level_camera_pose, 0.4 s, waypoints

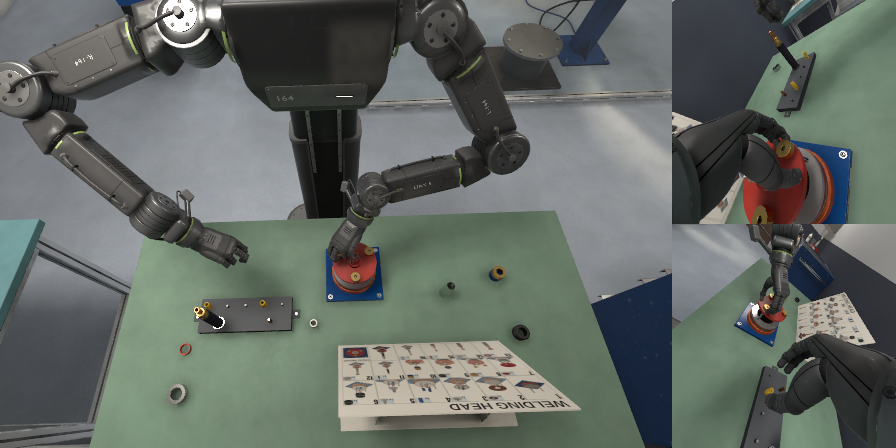R -263 732 302, 0 100 0, 97 0 -24, 37, tips 12 15 105, 20 64 105, 5 64 106, -9 34 55, -18 33 50. L -3 820 354, 0 100 -1, 66 0 75, 38, tips 13 -17 104, 20 -67 105, 4 -67 106, -8 -34 56, -18 -33 50. Base. Camera 936, -2 89 46, 100 2 0
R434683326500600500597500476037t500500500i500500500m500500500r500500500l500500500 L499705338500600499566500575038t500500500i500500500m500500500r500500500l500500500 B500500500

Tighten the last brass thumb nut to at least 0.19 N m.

Rm500499500r500500499 L501705337500600500598500521021i500510499m502511498r500500499
